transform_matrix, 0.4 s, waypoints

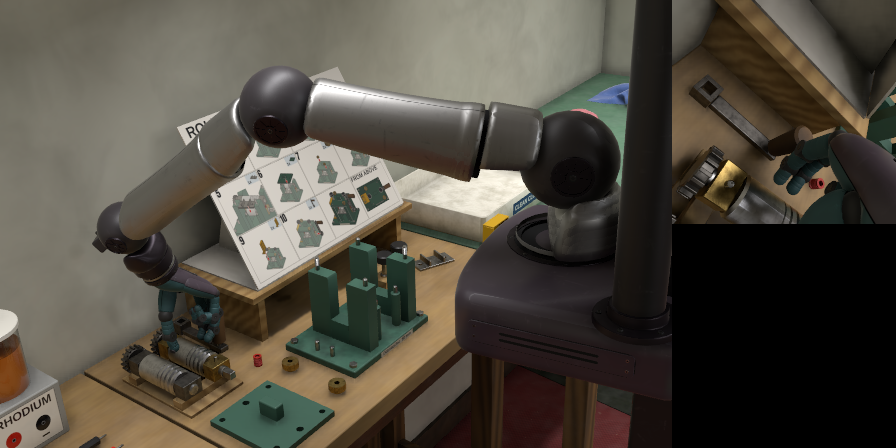R 640 71 64, -10 20 -97, -19 -96 -18, 47, tips 15 16 124, 24 78 125, 6 77 126, -10 40 66, -21 39 60. Camera -195 950 798, 48 -77 -42, -86 -50 -6
matrix: 0.976 -0.193 -0.096 0.640 -0.171 -0.964 0.202 0.071 -0.132 -0.181 -0.975 0.064; gripper: 0.047; thumb: 0.015 0.016 0.124; index: 0.024 0.078 0.125; middle: 0.006 0.077 0.126; ring: -0.010 0.040 0.066; little: -0.021 0.039 0.060

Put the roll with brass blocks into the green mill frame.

matrix: 0.975 -0.202 -0.095 0.640 -0.180 -0.963 0.202 0.074 -0.132 -0.180 -0.975 0.031; middle: 0.007 0.078 0.125; little: -0.021 0.039 0.059
